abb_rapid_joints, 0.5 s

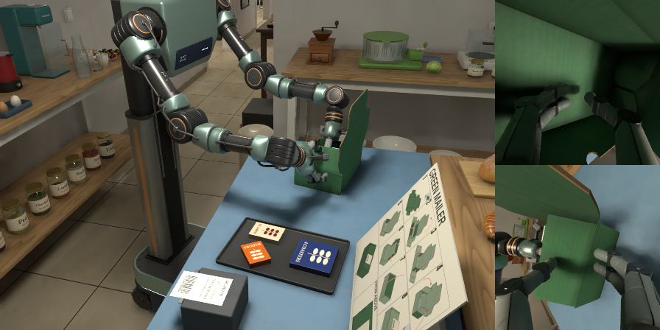R joints 35 10 59 65 -84 74, 642 -131 98, 22 82 -53, 27 -57 -78, 55, tips 0 -40 145, 12 32 147, -12 32 147. L joints 40 -11 50 24 -82 102, 622 -1 27, 7 -55 -83, 9 -83 56, 20, tips 0 19 146, 12 -18 147, -12 -18 147. Torso joints 764. Base. Camera 979 -1243 734, -41 77 -48, 89 46 -3
T_ROB_R: MoveAbsJ [34.9,9.5,58.5,65.0,-83.8,74.5], vmax, fine, tool0;
T_ROB_R: g_MoveTo 54.8;
T_ROB_R: Set_thumb [0.0,-39.6,144.6];
T_ROB_R: Set_index [11.5,32.5,147.0];
T_ROB_R: Set_middle [-11.5,32.2,147.0];
T_ROB_L: MoveAbsJ [39.8,-11.4,49.8,24.3,-82.2,101.5], vmax, fine, tool0;
T_ROB_L: g_MoveTo 20.1;
T_ROB_L: Set_thumb [0.0,19.0,145.6];
T_ROB_L: Set_index [11.5,-18.3,146.5];
T_ROB_L: Set_middle [-11.5,-18.1,146.7];
Set_torso [763.6];
Set_base [0.0,0.0,0.0];

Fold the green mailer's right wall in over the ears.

T_ROB_R: MoveAbsJ [31.5,2.2,70.3,40.0,-83.2,85.5], vmax, fine, tool0;
T_ROB_R: g_MoveTo 54.9;
T_ROB_R: Set_thumb [0.0,-37.4,145.6];
T_ROB_R: Set_index [11.5,33.6,147.0];
T_ROB_R: Set_middle [-11.5,34.0,147.0];
T_ROB_L: MoveAbsJ [40.0,-11.1,47.6,24.7,-80.8,100.7], vmax, fine, tool0;
T_ROB_L: g_MoveTo 34.4;
T_ROB_L: Set_thumb [0.0,19.3,145.7];
T_ROB_L: Set_index [11.5,-31.1,150.2];
T_ROB_L: Set_middle [-11.5,-32.7,149.6];
